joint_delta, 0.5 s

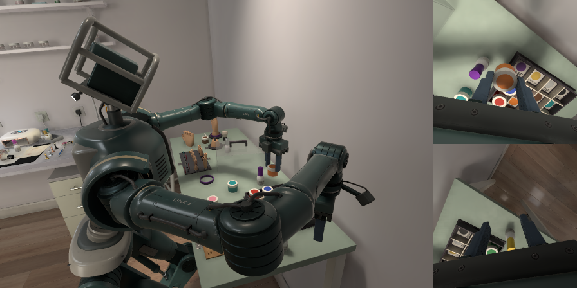R joints 103 52 -102 89 -82 89 79, 503 -303 121, 0 0 -100, -69 -73 0, 54. L joints 95 14 -92 68 -85 90 -106, 549 53 107, 0 0 -100, 35 -94 0, 40. Torso joints 293. Base. Camera 154 -710 596, 20 89 -41, 96 -25 -7

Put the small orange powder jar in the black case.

L513437480618516472881497 B500500500
